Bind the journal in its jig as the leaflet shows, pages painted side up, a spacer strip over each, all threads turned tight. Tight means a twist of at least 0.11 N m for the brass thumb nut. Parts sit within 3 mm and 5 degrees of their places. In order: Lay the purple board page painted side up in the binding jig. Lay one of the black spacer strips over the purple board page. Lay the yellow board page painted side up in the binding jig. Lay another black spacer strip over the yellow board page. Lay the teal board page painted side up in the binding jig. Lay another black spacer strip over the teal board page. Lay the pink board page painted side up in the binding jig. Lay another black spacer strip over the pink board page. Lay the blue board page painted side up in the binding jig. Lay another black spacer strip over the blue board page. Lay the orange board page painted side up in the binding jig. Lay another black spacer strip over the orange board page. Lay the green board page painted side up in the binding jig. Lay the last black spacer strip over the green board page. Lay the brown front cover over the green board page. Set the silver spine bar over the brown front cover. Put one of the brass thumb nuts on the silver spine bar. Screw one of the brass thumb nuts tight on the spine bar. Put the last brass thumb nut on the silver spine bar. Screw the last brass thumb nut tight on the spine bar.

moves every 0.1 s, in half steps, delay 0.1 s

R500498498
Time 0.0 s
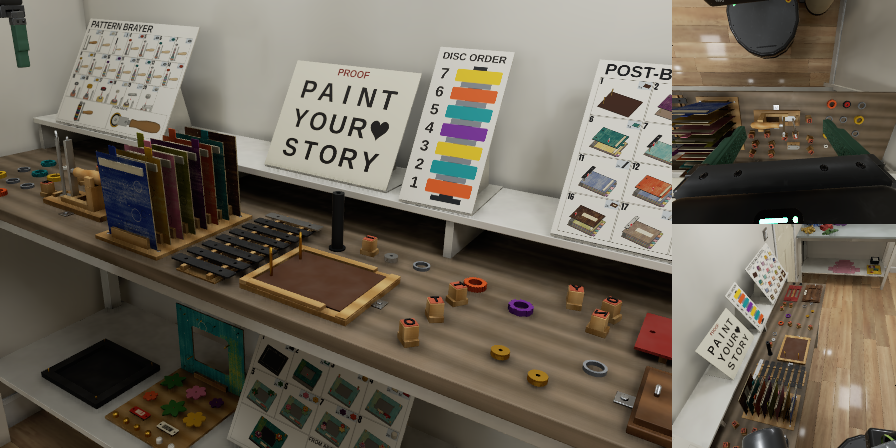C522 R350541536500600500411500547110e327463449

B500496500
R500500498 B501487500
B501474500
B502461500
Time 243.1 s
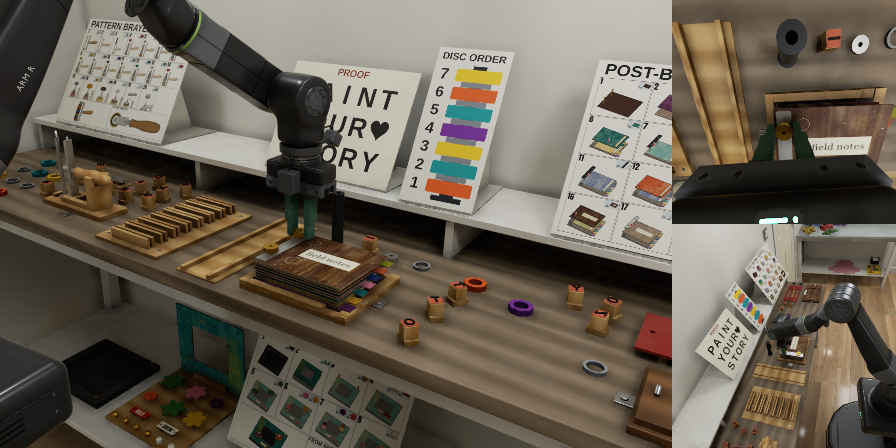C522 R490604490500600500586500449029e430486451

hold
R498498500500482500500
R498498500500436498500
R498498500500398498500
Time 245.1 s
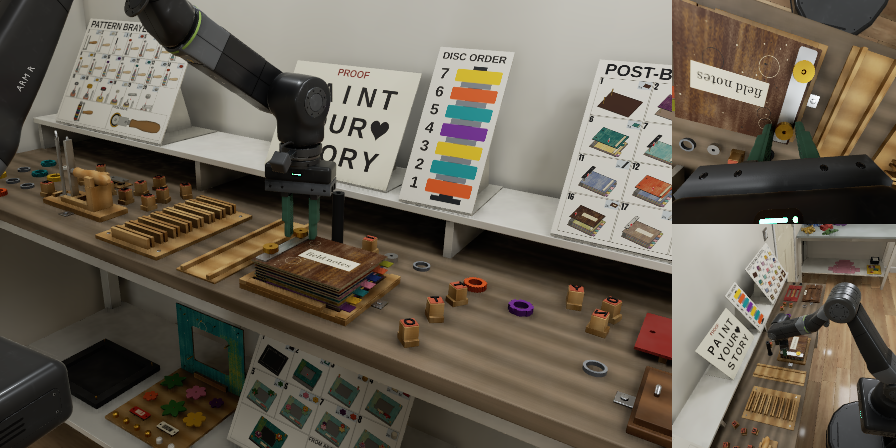C522 R490604490500600501400500510031e430486451

R498500498498384498500
R498498498500382500500
R498496498500382500500
R498498500500384500500
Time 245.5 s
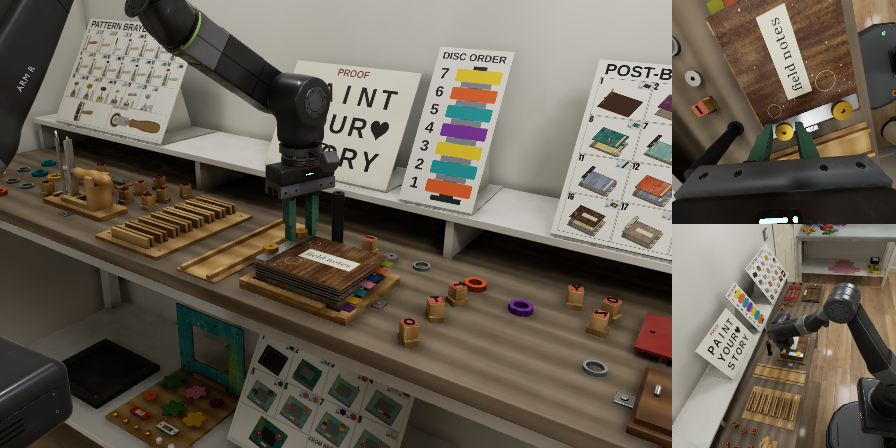C522 R490604490500600500430500428031e430486451

R496498499500384500500
R498500500500382500500
R498498500500382498500
R498498500500402498469
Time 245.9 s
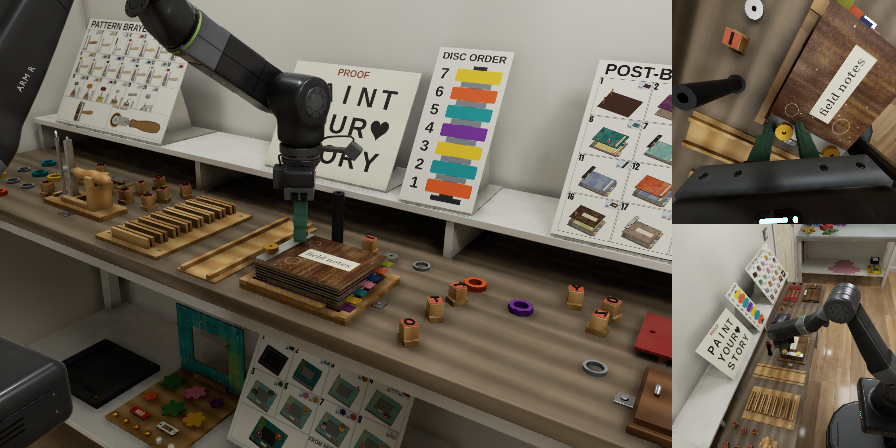C522 R490604490500600500512500401031e430486451

R498498498500448500500
hold
hold
R498498500500500500500
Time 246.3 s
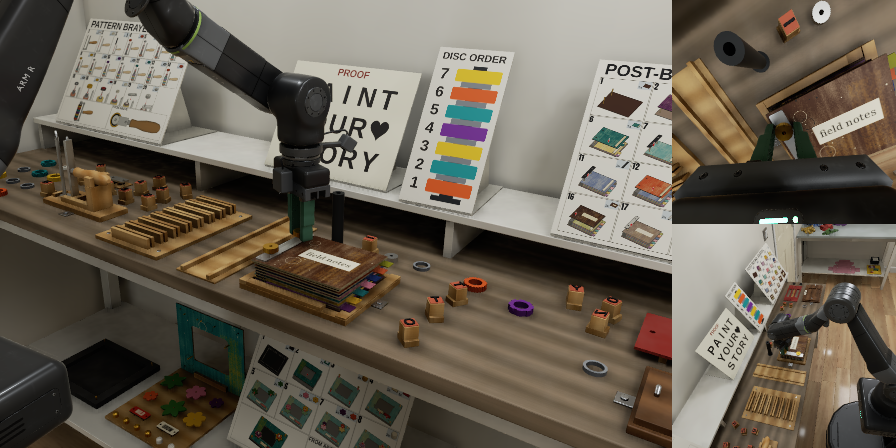C522 R490604490500600500555500416024e430486451

hold
R498498500500518500500
R498498500500564500500
R498498500500602500500
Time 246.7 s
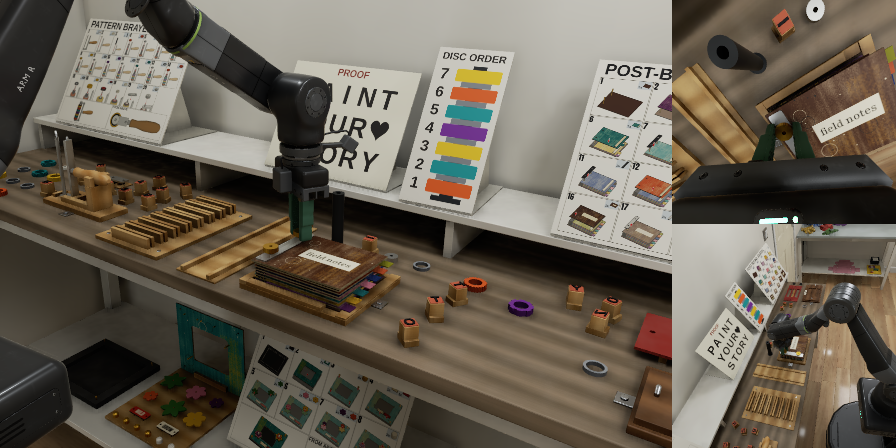C522 R490604490500600500544500410024e430486451

R498498500502616500500
R498498500502618500500
R498498500500616500500
R498498500500616500500
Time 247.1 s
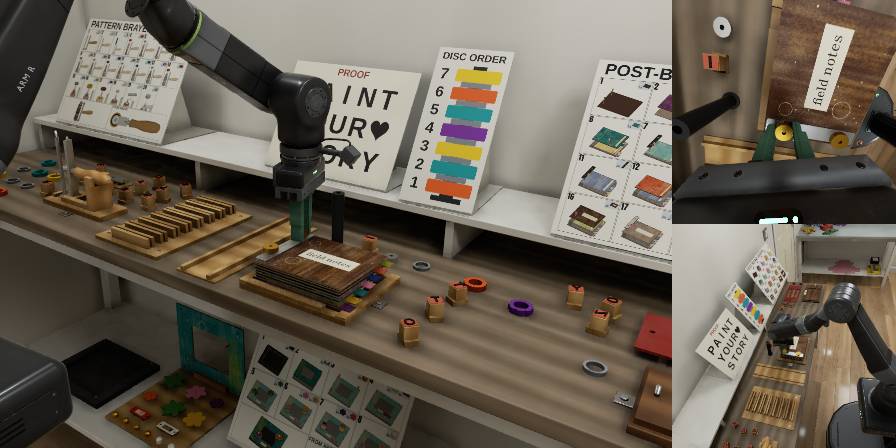C522 R490604490500600500459500409024e430486451

R498498500500618500500
R498498500500618500500
R498498500500616500500
R498500500500616500500
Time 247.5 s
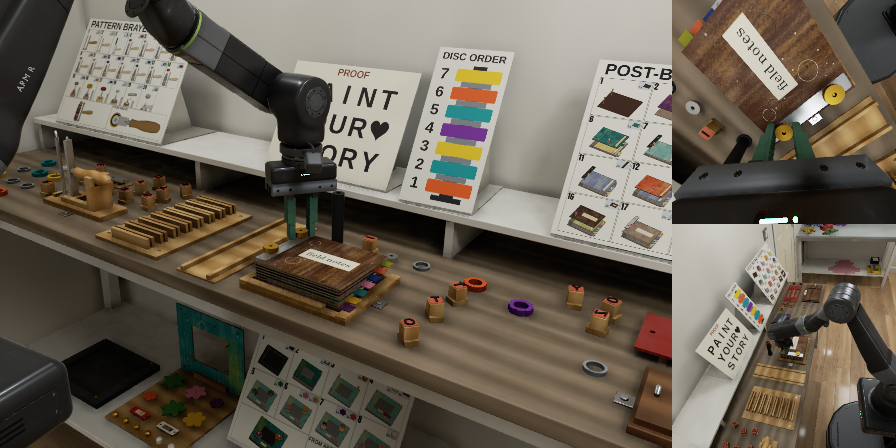C522 R490604490500600500403500475024e430486451

R498500500502618500500
R498500500502618500500
R498500500500618500500
R498500500500618500500
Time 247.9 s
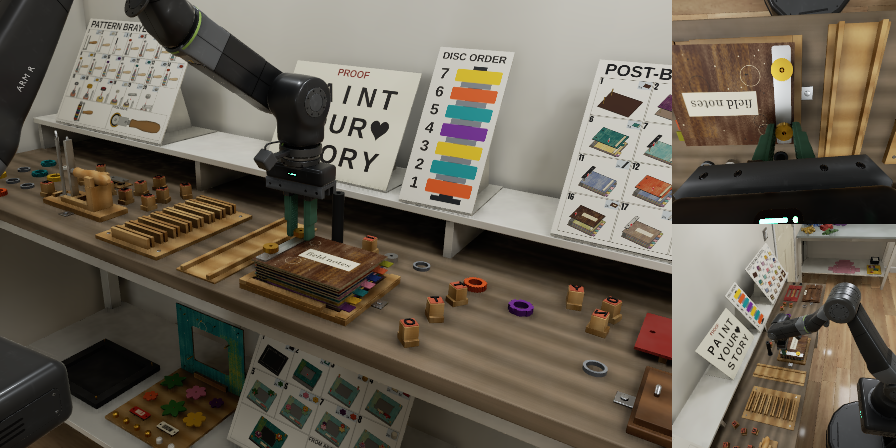C522 R490604490500600500420500560024e430486451

R498500500500616500500
R498500500500616500500
R498500500502618500500
R498500498502618500500
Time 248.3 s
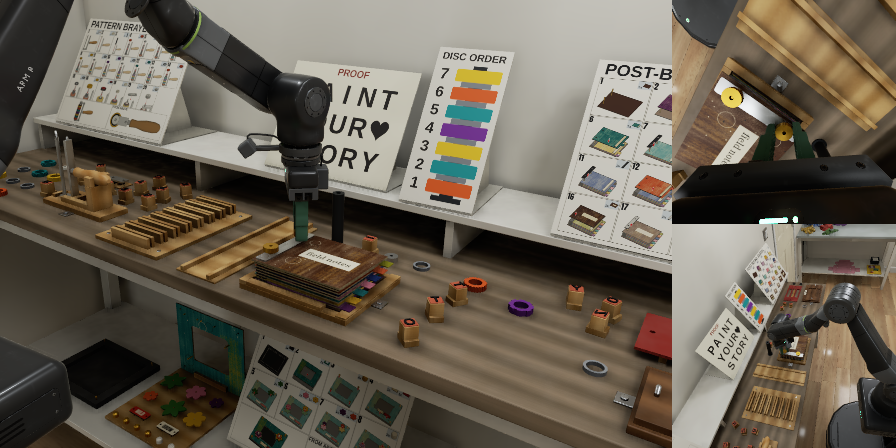C522 R490604490500600500496500600024e430486452

R498500498500618500500
R498500498500618500500
R498500498500616500500
R498500498500616500500
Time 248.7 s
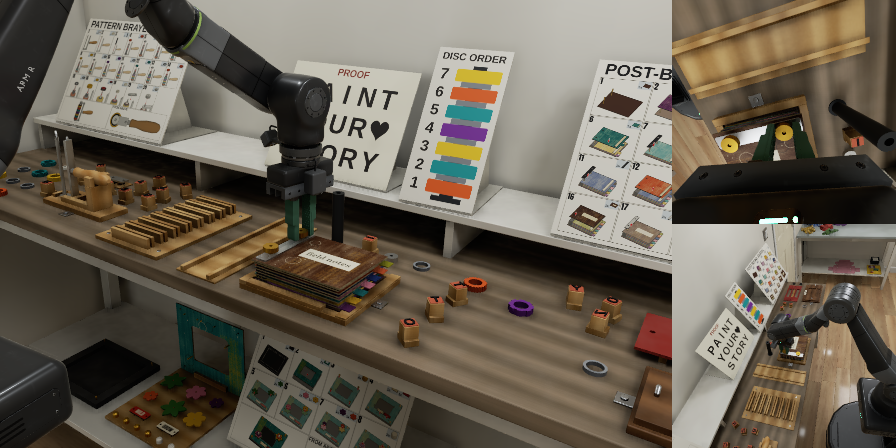C522 R490604491500600500576500565023e430486451

R498500498500618500500
R498500498500618500500
R498500498500616500500
R498500498500598500500
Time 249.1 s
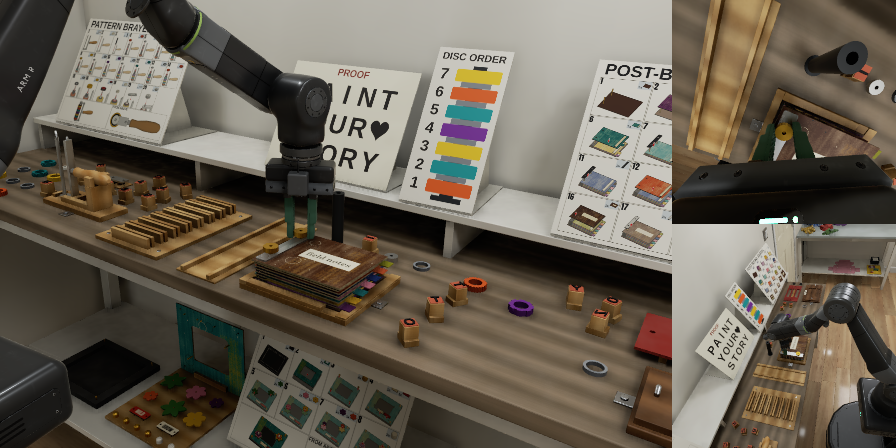C522 R490604491500600500598500481023e430486452

R498500498500554500500
hold
hold
R498500498500500498510
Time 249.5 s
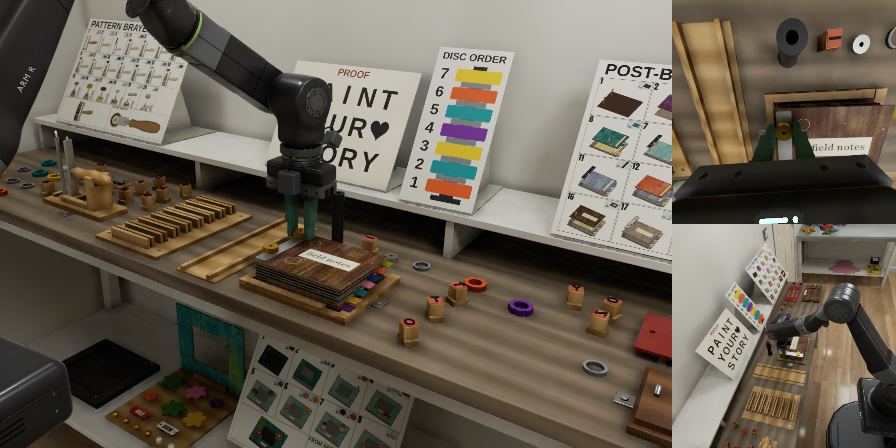C522 R490604491500600500586500449023e431486451

R498500498500500500508
R498500498500498500500
hold
hold
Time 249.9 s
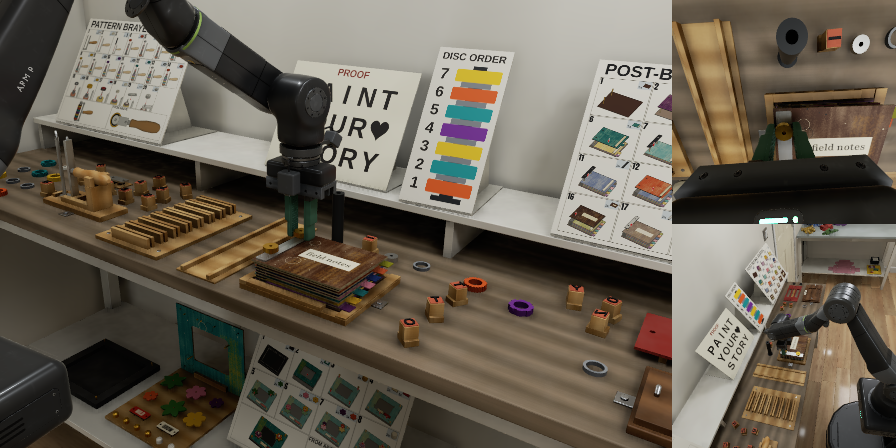C522 R490604490500600500586500449029e430486451

R498498500
R498498500500496500500
R498498500500460500500
R498498500500416500500
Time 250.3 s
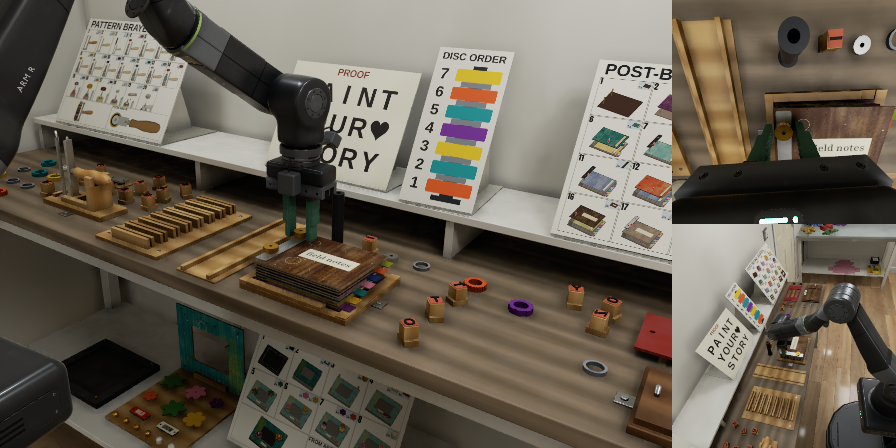C522 R490605490500600500589500454031e430486451

R498498500500392500500
R498498500500386500500
R498498498500386500500
R498498498500386498500
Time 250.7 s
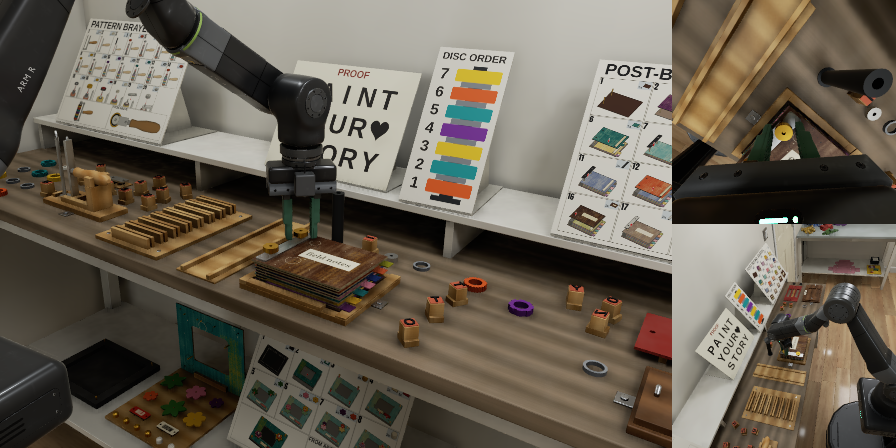C522 R490604490500600500595500532031e431486452

R498498500500386498500
R496498499500386500500
R498498500500386500500
R498498500500388500500
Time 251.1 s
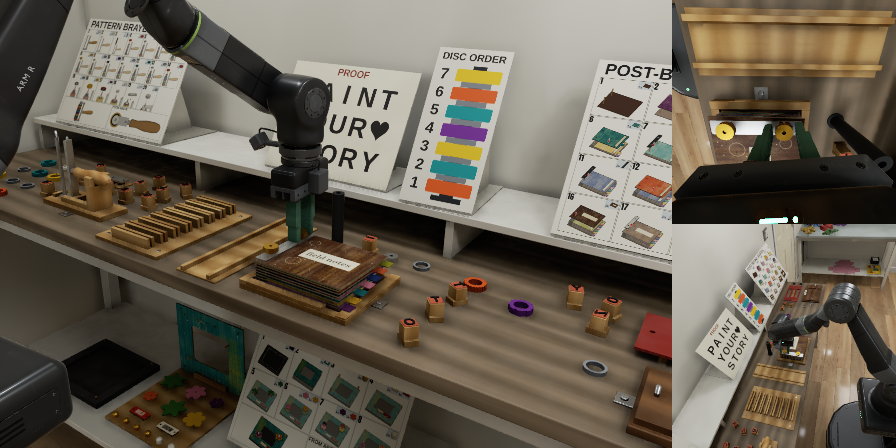C522 R490604490500600501536499593031e430486451

R498498500498388500500
R498500498498390500468
R498500498500424500500
R498498498500470500500
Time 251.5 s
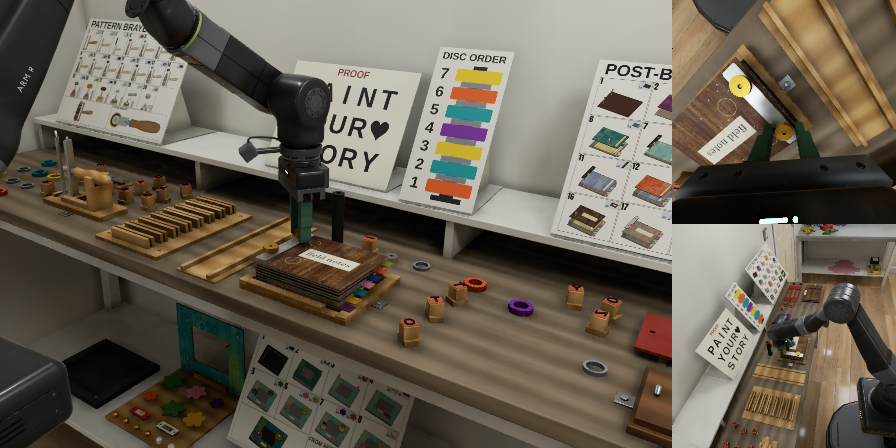C522 R490605490500600500457500590031e430486452

hold
R498498500500504500500
R498498500500540500500
R498498500500586500500
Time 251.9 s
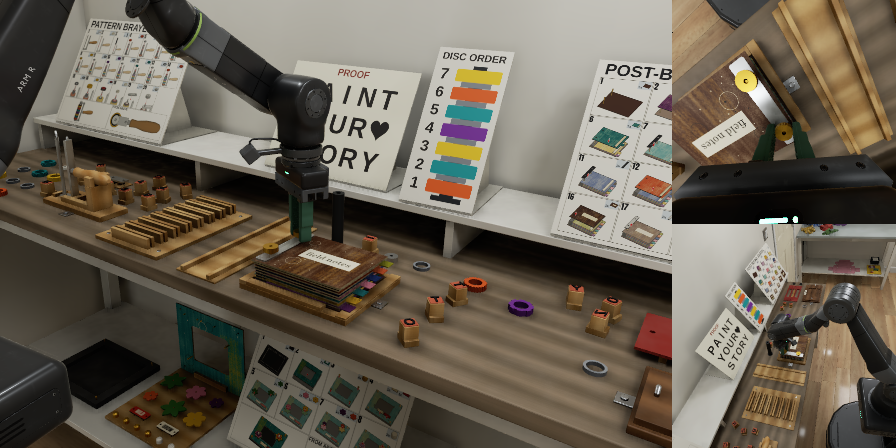C522 R490605490500600500456500590023e431486451

R498498500500608500500
R498498500500610500500
R498498500500574498500
R498498500500528498500
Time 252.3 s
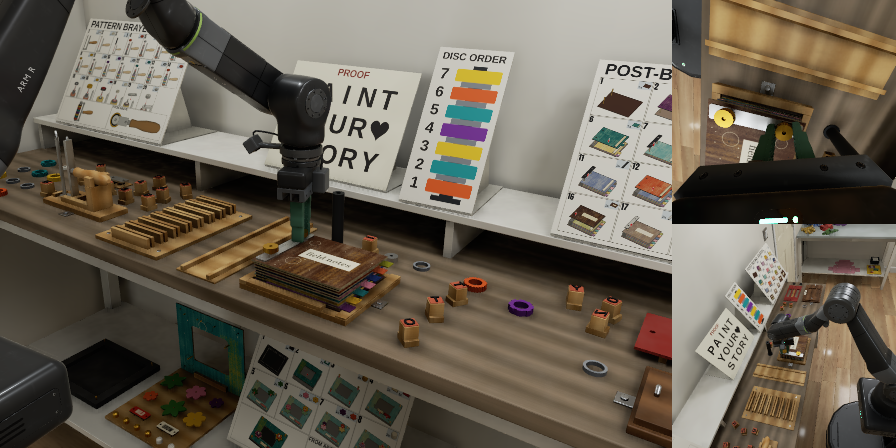C522 R490605490500600500530500595023e431486452

R498498500500506500500
hold
hold
R498498500500518500500
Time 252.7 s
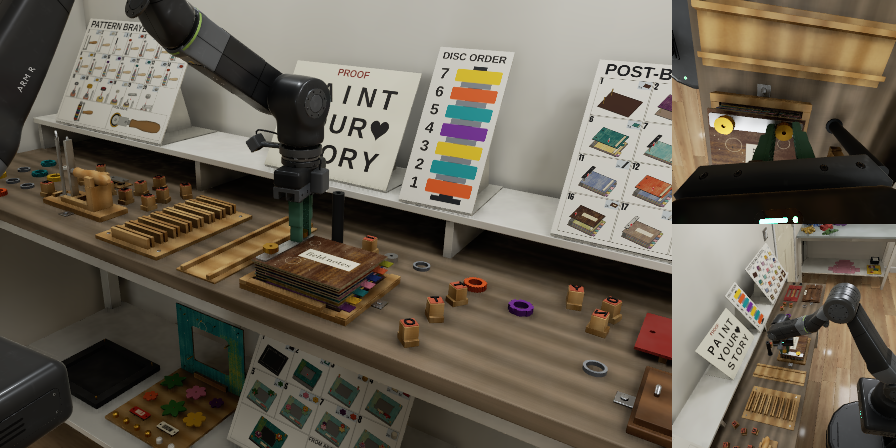C522 R490605490500600500536500593023e430486452

R498498500502542500500
R498498500502554500500
R498498500500558500500
R498498500500558500500
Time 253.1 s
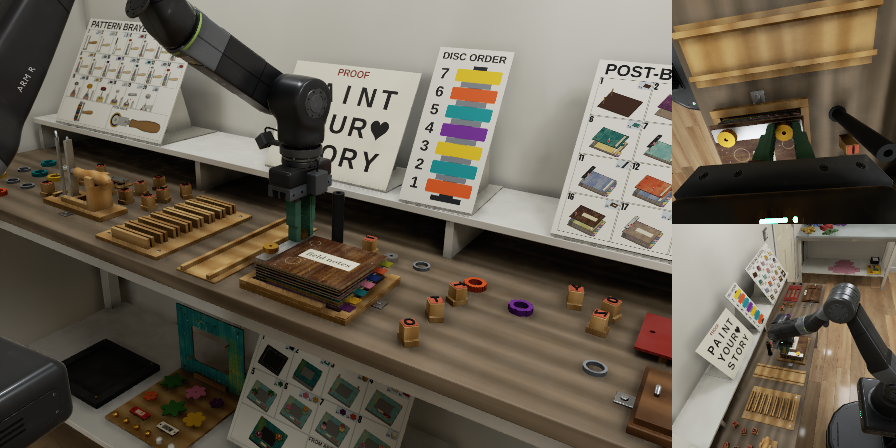C522 R490605490500600500563500577023e431486451

R498498500500556500500
R498498500500556500500
R498498500500556498500
R498498498500556498500
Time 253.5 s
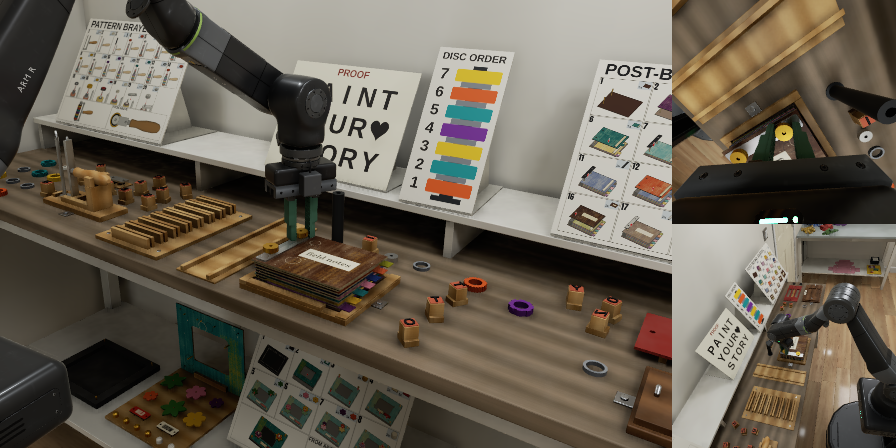C522 R490605490500600500590500544023e431486452

R498498498500556500500
R498498498502558500500
R498498500502558500500
R498498500500500500500
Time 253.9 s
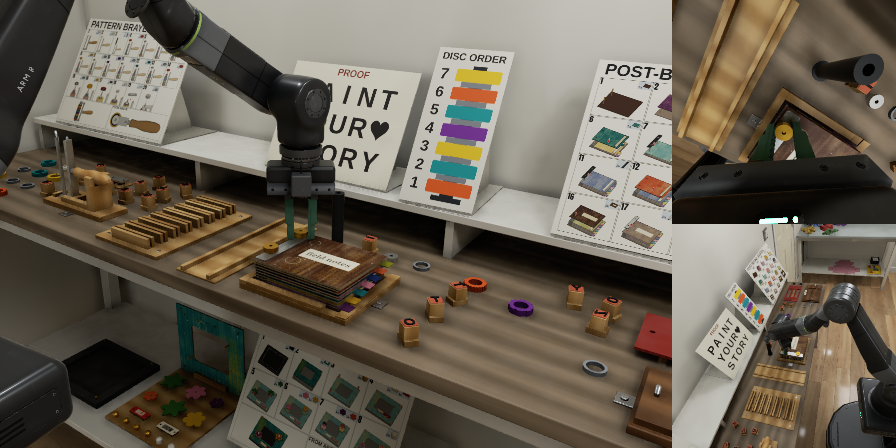C522 R490605490500600501600500503024e430486451

hold
hold
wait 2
R498498498500502500500
R498498498500512500500
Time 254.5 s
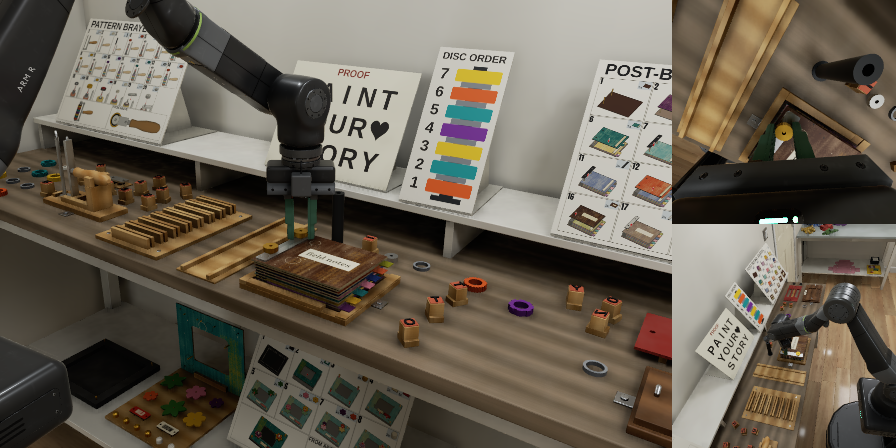C522 R490605490500600500600500507023e431486452

R498498498500520500500
R498498500500518500500
R498498500500508500514
hold
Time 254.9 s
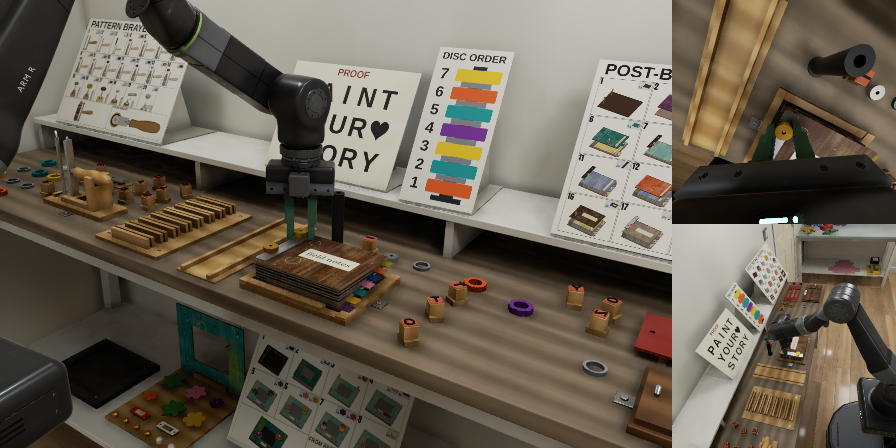C522 R490605490500600500600500498024e431486451

hold
hold
hold
hold
R498482500
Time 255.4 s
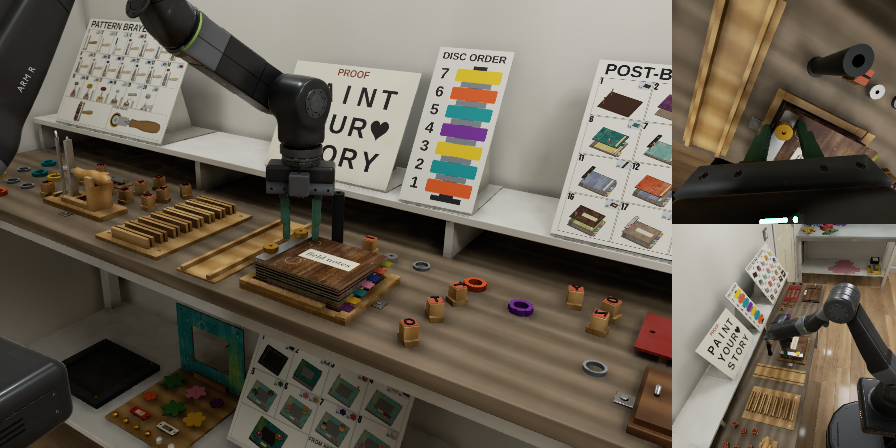C522 R490605490500600500600500497038e431486452

R496462497
R487434491500500498500
R475416481
R453422460
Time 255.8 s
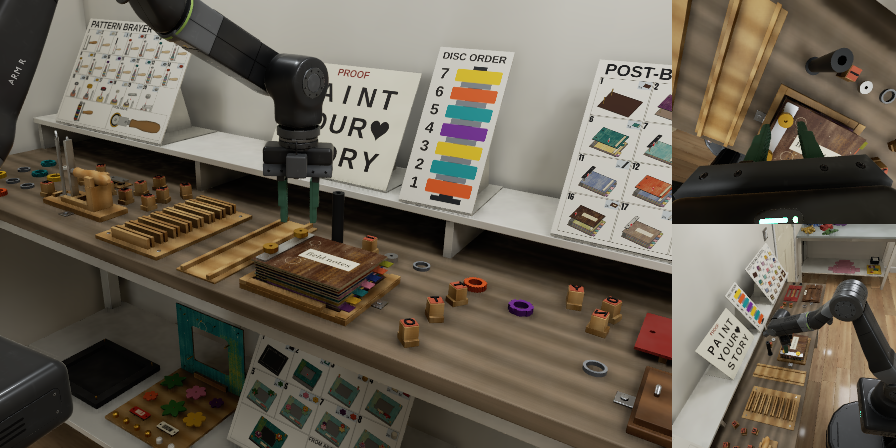C522 R489594489501600500600499497038e427483448

R435442440
R435456440
R445466452
R462478468
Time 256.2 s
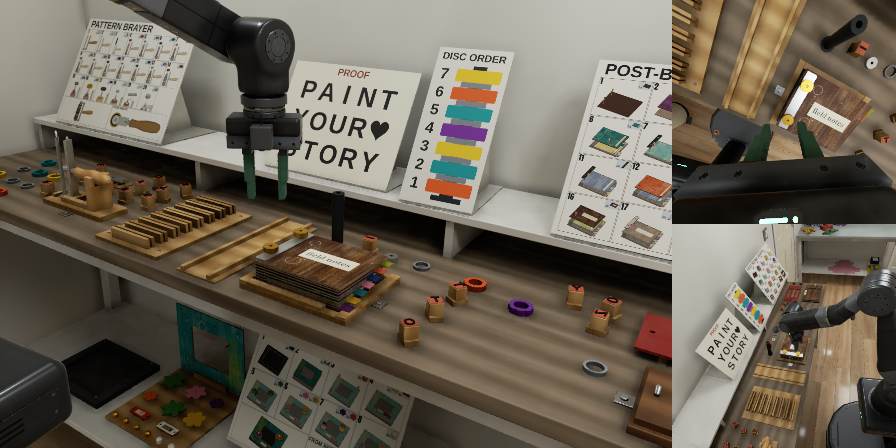C522 R476582478501600501600499497038e414471435

R477488481
R490494490
hold
hold
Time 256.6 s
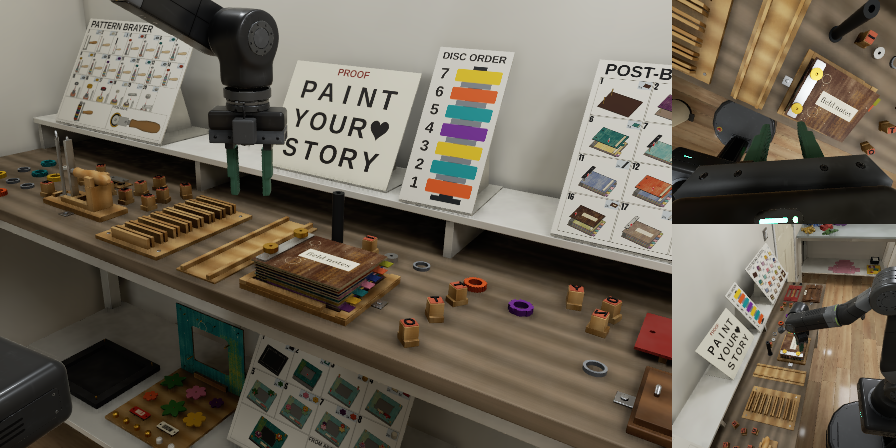C522 R472580474501600500600499497038e409468430

hold
hold
hold
hold
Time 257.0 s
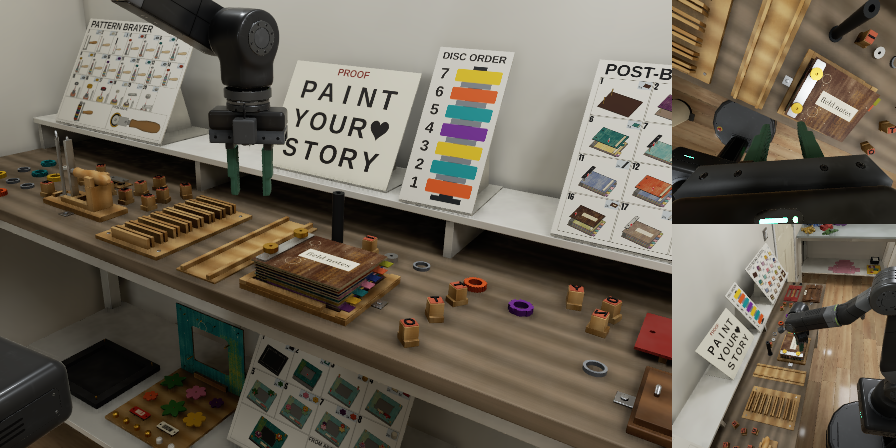C522 R472580474501600500600499497038e409468430

hold
hold
hold
hold
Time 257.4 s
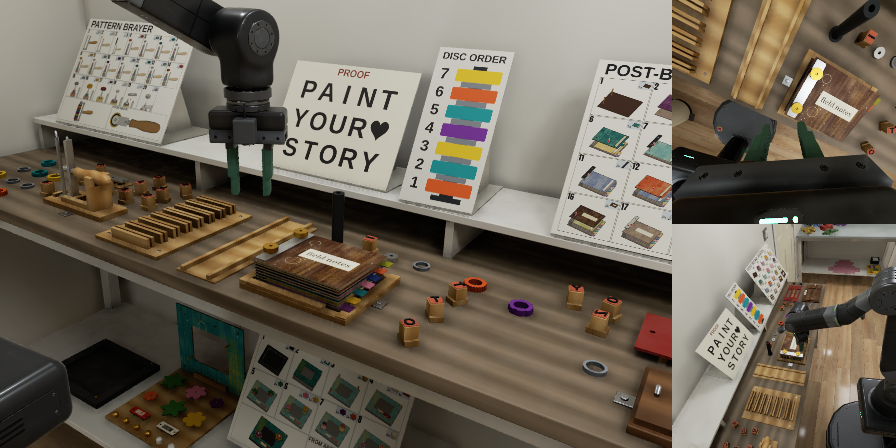C522 R472580474501600500600499497038e409468430

done
